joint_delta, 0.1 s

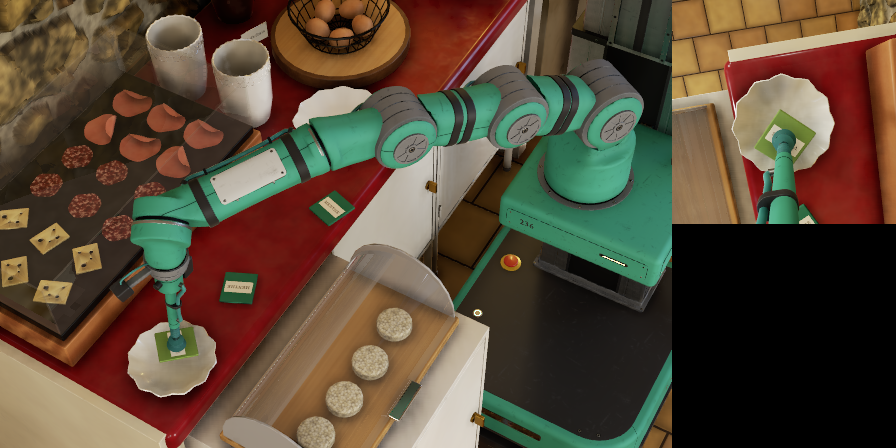R joints 33 68 -2 33 -27 90 -60, 722 -439 50, 8 -6 -100, -1 -100 6, 0. Torso joints 432. Camera 1414 406 1605, -52 -37 -77, -53 85 -5

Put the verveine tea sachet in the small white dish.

R500499503501509488505500
